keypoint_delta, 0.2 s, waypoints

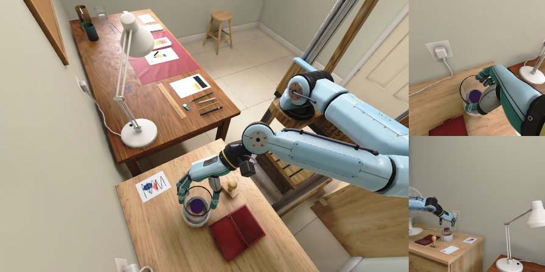R 18 514 143, -11 82 -57, -98 0 18, 70, tips 15 6 125, 20 90 125, 4 90 125, -13 84 122, -27 87 109. Camera 1500, 5 82 58, 100 -7 0

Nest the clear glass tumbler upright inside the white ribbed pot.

R498518500486501502514501497t502541492i500475498m501485498r500496500
